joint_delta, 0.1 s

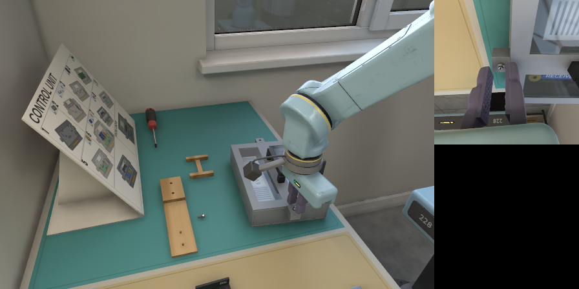R joints -22 42 -49 119 37 49 100, 482 -107 74, 0 0 -100, 13 -99 -1, 16. Torso joints 514. Base. Camera 738 264 495, -21 -80 -57, -97 25 1

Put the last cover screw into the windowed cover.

R497493484478480525519500 B500500500
